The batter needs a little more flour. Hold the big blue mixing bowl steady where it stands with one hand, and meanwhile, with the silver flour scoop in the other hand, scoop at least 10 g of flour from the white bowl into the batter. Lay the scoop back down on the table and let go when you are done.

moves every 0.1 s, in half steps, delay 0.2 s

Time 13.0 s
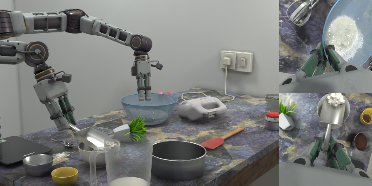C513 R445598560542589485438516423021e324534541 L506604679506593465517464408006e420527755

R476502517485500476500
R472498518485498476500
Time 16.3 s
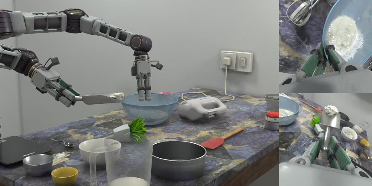C513 R442587605580552468464498407020e333530550 L506604679506593465517464408006e420527755

R524494597500476498500e532508550
R526494598500476498500e533506554
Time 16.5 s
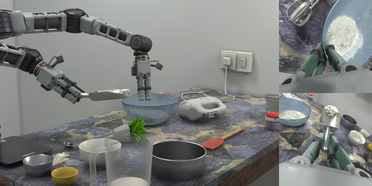C513 R445587616582552475472498404020e337530555 L506604679506593465517464408006e420527755

R527494594500478498500e528508553
R525490585506480501500e525512548
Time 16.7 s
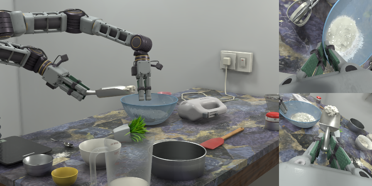C513 R448587627584552482481498402020e341530561 L506604679506593465517464408006e420528755

R524488571513482505500e517510536 Le503498495
R520484551521486508500
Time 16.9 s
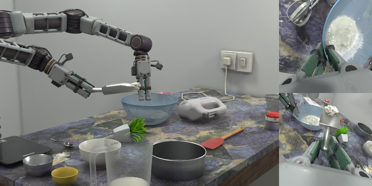C513 R452587638585552489489497401020e344531567 L506604679506593465517464408006e420527755

R516474532526490512500
R509470516533494517500
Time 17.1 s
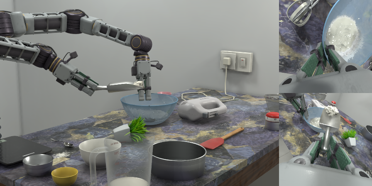C513 R455587646584554498496502400020e346532571 L506604679506593464517464408006e420528755

R507462504540500523500
R509460498541502527500e499500496
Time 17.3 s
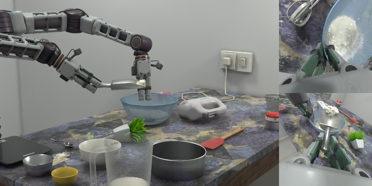C513 R457585651581558506500511401020e346532571 L506604679506593465517464408006e420527754

R511458496539504529500e505502507
R515458497537506530500
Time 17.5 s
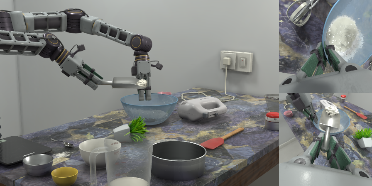C513 R458581651575564516498526403020e345533570 L506604679506593465517464408006e420527755

R517462497537510530500
R519466498537512528500
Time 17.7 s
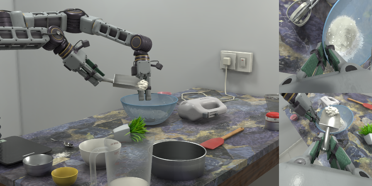C513 R460577651568569525493540408020e345533570 L506604679506593465517464408006e420527755

R521468498537514528500
R521474496537516526500
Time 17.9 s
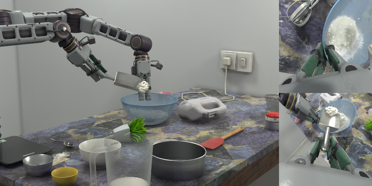C513 R462573651559573533485551415020e346534572 L506604679506593465517464408006e420527755

R521478496536520524500
R519488496537522520500
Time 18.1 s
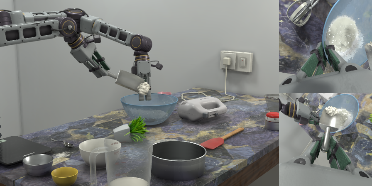C513 R465570651552575541474560424020e348536576 L506604679506593465517464408006e420527755

R515494497537522516500
R511500496539524510500e500528502
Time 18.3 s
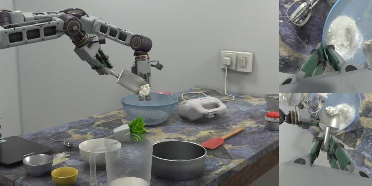C513 R468568650548573548462567436020e349538580 L506604679506593465517464408006e420527755

R507504497540526506500e493532486
R501508494540528502500
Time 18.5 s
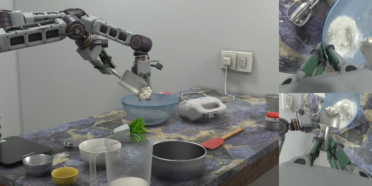C513 R470568650547569554452572450020e349540581 L506604679506593465517464408006e420527755

R497506493541530500500
R495504493539528500500
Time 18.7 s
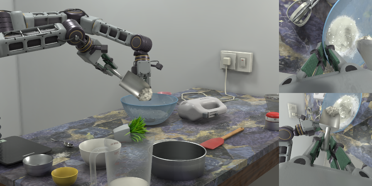C513 R471569650551562559446577466020e348544579 L506604679506593465517464408006e420527755

R495502495537526500500
R497502495533522499500
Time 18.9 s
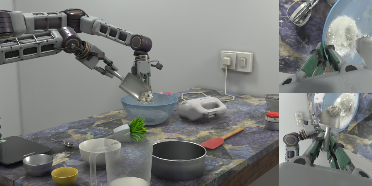C513 R472570649556555562443580481020e345550574 L506604679506593465517464408006e420527755

R495500497527518498500
R495498497519512498500
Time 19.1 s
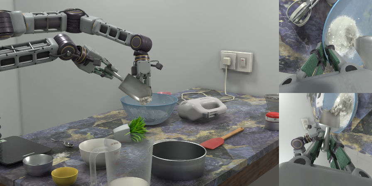C513 R472571648565544563442581503020e342555571 L506604679506593465517464408006e420527755

R496498499510508500500
hold
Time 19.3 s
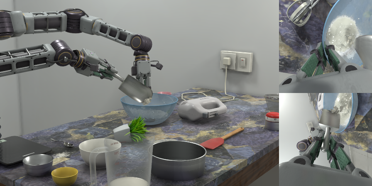C513 R472572648569537562443580516020e340559570 L506604679506593465517464408006e420527755

hold
hold
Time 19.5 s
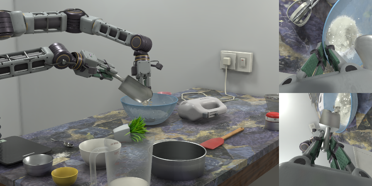C513 R472572647571534561443579522020e339560569 L506604679506593465517464408006e420527755

R494496499
hold
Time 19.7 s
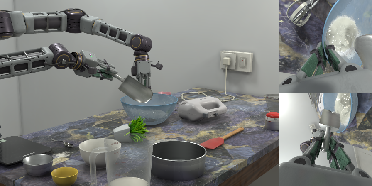C513 R472572648571534561443579522020e340560569 L506604679506593465517464408006e420527755

hold
R494496499498494498500
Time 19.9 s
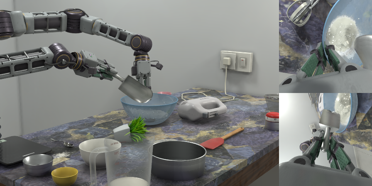C513 R472572648571534561443579522020e339560569 L506604679506593465517464408006e420527755

R495496495493490494500
R494496491484482490500
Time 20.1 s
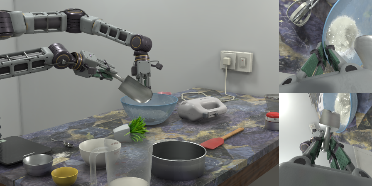C513 R472572647571534561443579522020e339560569 L506604679506593465517464408006e420527755

R491498486474476486500
R490500481469470483500
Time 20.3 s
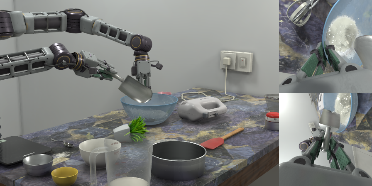C513 R472572647569535563444581517020e339561569 L506604679506593465517464408006e420527755

R490500479465466480500
R492500480464466478500
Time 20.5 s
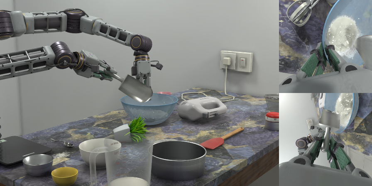C513 R471573645565538566447584504020e340560570 L506604679506593465517464408006e420527755

R494502482460468475500
R494502482460470475500
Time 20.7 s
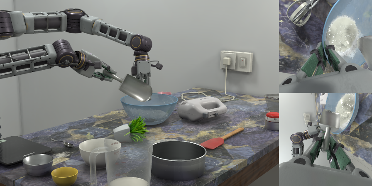C513 R470573643559543569453587486020e341559571 L506604679506593465517464408006e420527755

R494500482461470473500
R493502484461470473500e512472511
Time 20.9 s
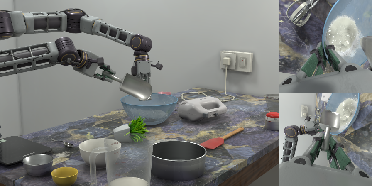C513 R470574641554548569464587468020e342557572 L506604679506593465517464408006e420527755

R493504484461472471500e511476506
R494504482462474469500e506484501
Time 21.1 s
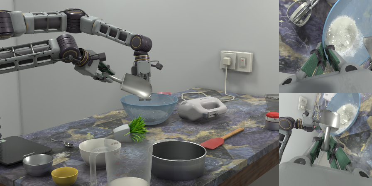C513 R470575639551553568477584451020e343554573 L506604679506593465517464408006e420527755

R494504482462476469500e504488499
R489506483462478469500e500488490
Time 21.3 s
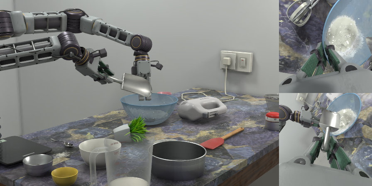C513 R469576638549558565492577437020e344552573 L506604679506593465517464408006e420527755

R485506483460478469500
R478506479460476469500
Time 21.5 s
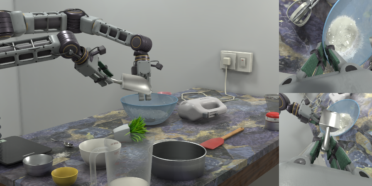C513 R469576636550561562503570428020e344551571 L506604679506593465517464408006e420527755

R468508477462476469500
R463508474462478469500
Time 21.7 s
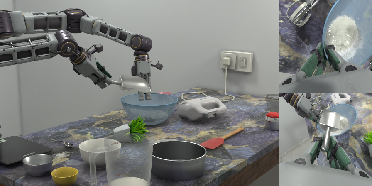C513 R468578634553565555521552417020e342549568 L506604679506593465517464408006e420527755

R457508470462478469500
R454508468464476468500e466496448
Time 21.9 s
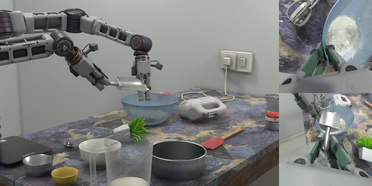C513 R465579631556567549534536413020e340549563 L506604679506593465517464408006e420527755

R451512463466474468500
R448516456471472471500
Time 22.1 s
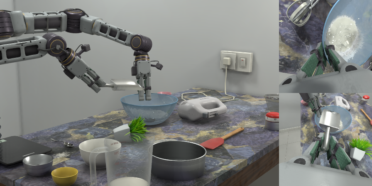C513 R461580628560567544544517412020e336549557 L506604679506593465517464408006e420527755

R447524452478470477500
R451538451487472485500
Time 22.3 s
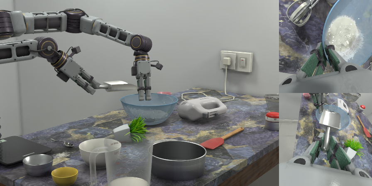C513 R455582624564565540554499416020e331548550 L506604679506593465517464408006e420527755

R457556452494474491500e457534472
R467574462499478496500e468540487
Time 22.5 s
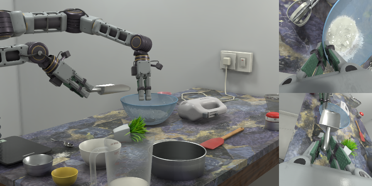C513 R450585619565563542563486423020e325550544 L506604679506593465517464408006e420527755

R477584473500486498500
R484584486500492500500 L498494502496500499500
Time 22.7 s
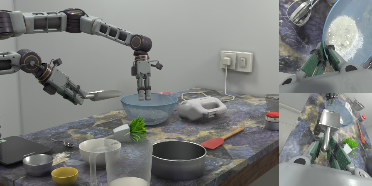C513 R445591613563562547570481431020e319554540 L506604679506593465517464408006e420527755

R491574492500496500500
R495554497
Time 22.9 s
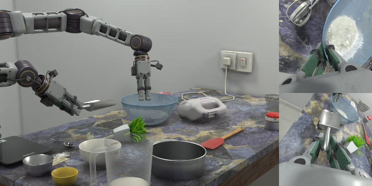C513 R443599611560562550573481435020e316559540 L506604679506593465517464408006e420527755

R496536499 L496492499
R498520500
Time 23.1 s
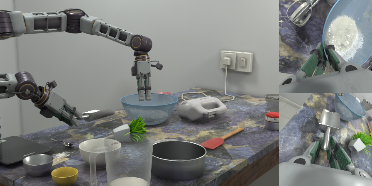C513 R442610609559562552575481437020e315564542 L506604679506593464517464408006e420527755

R496508501
R496502501
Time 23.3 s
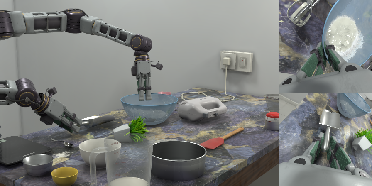C513 R442615609559562551575481437020e315566543 L506604679506593464517464408006e420527755

hold
hold
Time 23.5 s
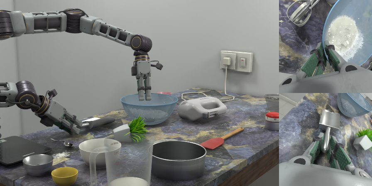C513 R442616609559562551575481437020e315567543 L506604679506593464517464408006e420527755

R498496500
hold
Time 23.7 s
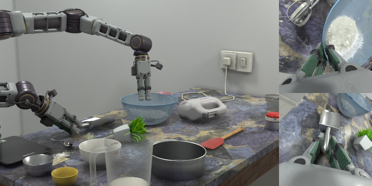C513 R442616609559562551575481437020e315567543 L506604679506593464517464408006e420527755

hold
hold
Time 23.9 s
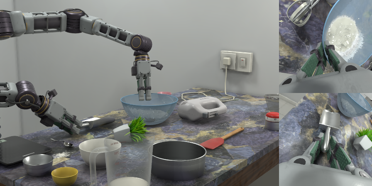C513 R442616609559562551575481437020e315567543 L506604679506593464517464408006e420527755

hold
hold
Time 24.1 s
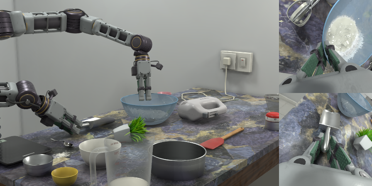C513 R442616609559562551575481437020e315567543 L506604679506593464517464408006e420527755

hold
hold
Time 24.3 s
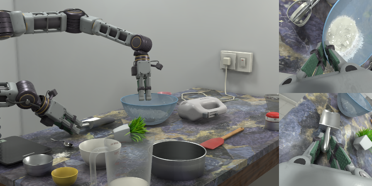C513 R442616609559562551575481437020e315567543 L506604679506593464517464408006e420527755

hold
R496496499500500500540 L496492499498500500534
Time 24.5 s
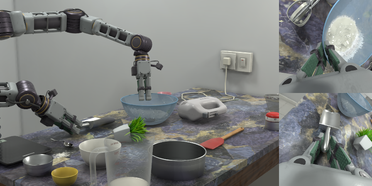C513 R442616609559562551575481437020e315567543 L506604679506593464517464408006e420527755

R496496499500500500540
R498496502500500500540
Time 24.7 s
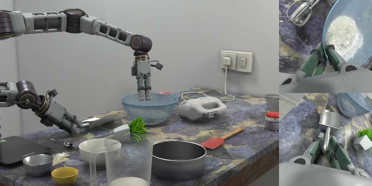C513 R442616609559562551575481437020e315567543 L506604679506593464517464408006e420527755

R498498502500500500532 L496498501498500500500
hold
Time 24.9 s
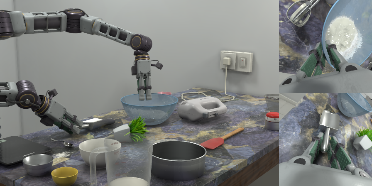C513 R442616609559563551575481437030e315566543 L506603678506593464517463408021e420527755

hold
R496500501
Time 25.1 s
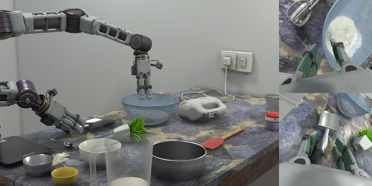C513 R442615609559563551575481437062e315566543 L506603679506593463517463409040e420527755

R496502501500500498500 L498492502
R496490501 L497482505
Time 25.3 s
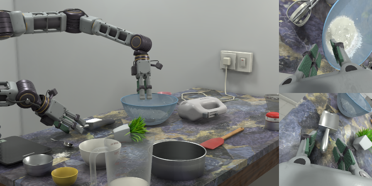C513 R442615609559563551575482437062e315566543 L506604679506593463517463409040e420527755

R496472501 L495466513
R498442500 L492446521500500500522
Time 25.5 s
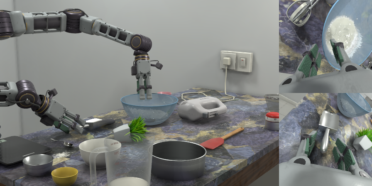C513 R442615609559562552575481437062e315567543 L506603679506593463517463409040e420527755

R498418500 L490424529
R496410499e509460488 L491416531
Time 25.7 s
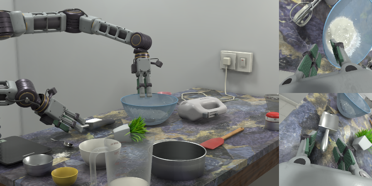C513 R442613609559562552575481437062e315566542 L506600680506593463517463409040e419527757

R496416499e510460490 L492420529
R498432500e511472496 L493436523
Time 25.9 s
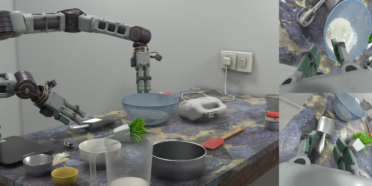C513 R442605609559562551575481437062e315563541 L505593683507593463517462409053e416528760

R498454500e508484500 L495458515
R498472500e506492501 L496476507
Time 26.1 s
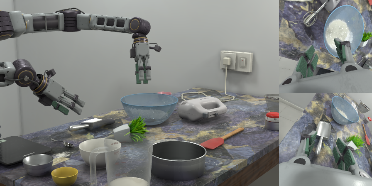C513 R442595609559562551575481437062e315558539 L504584687507593463517462409062e414528762

Re505498503 L497488503
hold
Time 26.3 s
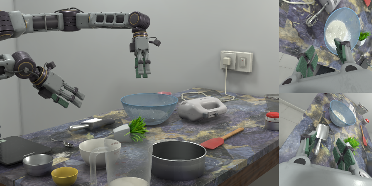C513 R442590609559562551575481437062e316555538 L504579688506593463517462409062e414528763

hold
hold
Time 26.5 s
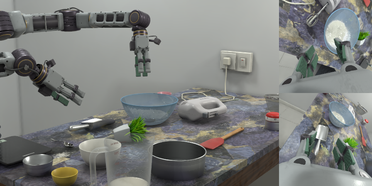C513 R442589609559562551575481437062e316555538 L504578689506593463517463409062e414527763

hold
L496496499
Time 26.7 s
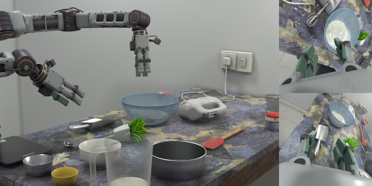C513 R442589609559562551575481437062e316555538 L504578689506593463517463409062e414527763

L496498499
hold
